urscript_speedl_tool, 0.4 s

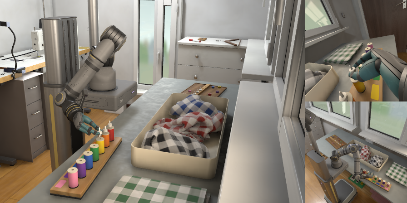R -187 474 1041, 89 43 -18, -20 0 -98, 4, tips 12 28 104, 13 52 105, 5 38 54. Base. Camera 580, 1 32 95, 100 -2 0

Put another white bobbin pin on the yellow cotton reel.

speedl(in_tool([-0.010, -0.003, 0.004, 0.01, -0.01, 0.02]), a=5)
rq_move(255)
set_thumb([0.000, 0.000, 0.000])
set_index([0.000, 0.000, 0.000])
set_middle([0.000, 0.000, 0.000])
set_base([0.000, 0.000, 0.000])
